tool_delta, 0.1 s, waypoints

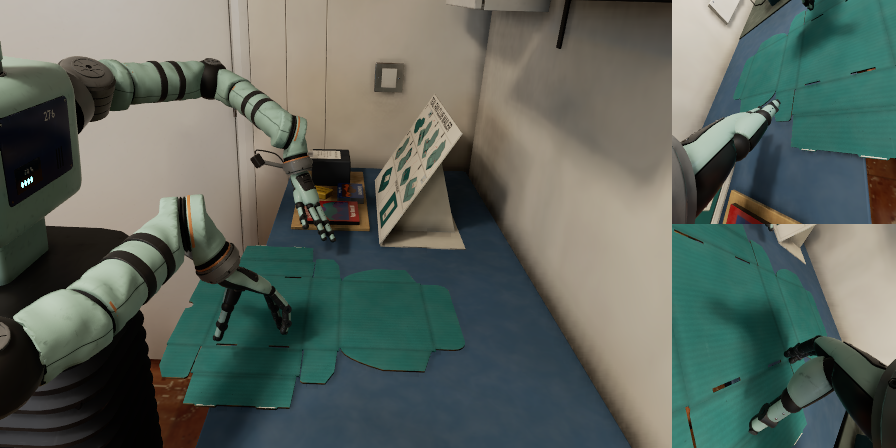R -118 476 633, -3 98 -19, 90 11 42, 81, tips 13 -10 103, 18 89 104, 4 89 106. L -65 471 1004, -16 98 15, -68 -22 70, 25, tips 47 -87 63, 22 -120 82, 3 -129 86. Base. Camera 1382, 1 42 91, 100 -2 0

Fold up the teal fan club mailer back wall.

R546507496489487480500t500500500i500500500m500500500 L479485497505498511499t500500500i500500500m500500500 B500499500
